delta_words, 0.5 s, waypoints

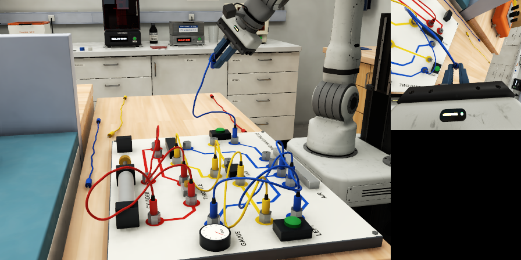R 54 146 1022, -56 76 33, -53 -63 56, 12. Base. Camera 402, 0 31 95, 100 0 0

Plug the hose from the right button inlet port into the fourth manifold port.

R right 93 up 21 near 72 tipnear 20 cw 22 tipleft 9 close 12 B500500500
